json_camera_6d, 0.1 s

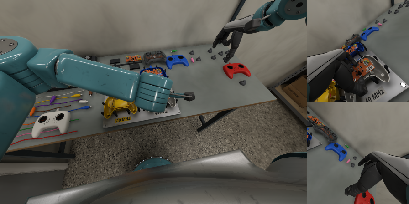R 278 -207 421, 0 50 86, -19 -85 49, 56, tips 15 -1 124, 15 95 126, 6 44 74. L 20 -23 430, 13 46 88, 19 86 -48, 29, tips 15 -16 107, 16 -77 108, 6 -43 73. Base. Camera 400, 0 -51 -86
{"right": {"position": [0.278, -0.207, 0.421], "rotation": [-0.982, 0.164, -0.097, -0.190, -0.848, 0.495], "gripper": 0.056, "thumb": [0.015, -0.001, 0.124], "index": [0.015, 0.095, 0.126], "middle": [0.006, 0.044, 0.074]}, "left": {"position": [0.020, -0.023, 0.430], "rotation": [0.974, -0.223, -0.024, 0.185, 0.860, -0.476], "gripper": 0.029, "thumb": [0.015, -0.016, 0.107], "index": [0.016, -0.077, 0.108], "middle": [0.006, -0.043, 0.073]}, "base": [0.000, 0.000, 0.000]}

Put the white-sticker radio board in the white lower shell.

{"right": {"position": [0.278, -0.207, 0.421], "rotation": [-0.982, 0.164, -0.097, -0.190, -0.848, 0.495], "gripper": 0.056, "thumb": [0.015, -0.002, 0.124], "index": [0.015, 0.095, 0.126], "middle": [0.006, 0.044, 0.074]}, "left": {"position": [0.020, -0.026, 0.420], "rotation": [0.976, -0.220, -0.012, 0.185, 0.850, -0.494], "gripper": 0.030, "thumb": [0.015, -0.014, 0.107], "index": [0.016, -0.077, 0.108], "middle": [0.006, -0.043, 0.074]}, "base": [0.000, 0.000, 0.000]}
